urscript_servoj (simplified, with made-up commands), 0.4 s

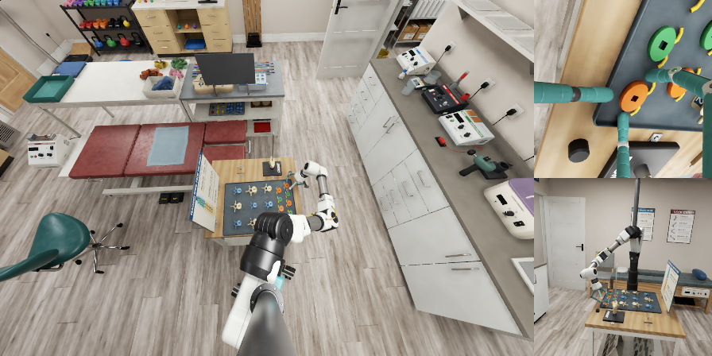R joints -42 24 68 70 -109 79 84, 46 -681 809, 36 12 -93, 88 29 38, 50, tips 0 -18 168, 33 19 199, -33 19 200. Torso joints 523. Base. Head -69 61. Camera -9 -73 2030, 17 -44 -88, -94 -35 0
servoj([-0.7249, 0.4243, 1.1852, 1.2136, -1.9073, 1.3813, 1.4703])
rq_move(182)
set_thumb([0.000, -0.018, 0.168])
set_index([0.033, 0.019, 0.199])
set_middle([-0.033, 0.019, 0.200])
set_torso([0.523])
set_base([0.000, 0.000, 0.0000])
set_head([-1.2083, 1.0722])

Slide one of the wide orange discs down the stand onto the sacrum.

servoj([-0.7250, 0.4259, 1.1856, 1.2124, -1.9068, 1.3819, 1.4704])
rq_move(192)
set_index([0.029, 0.017, 0.199])
set_middle([-0.029, 0.017, 0.200])
set_base([0.000, 0.000, -0.0001])
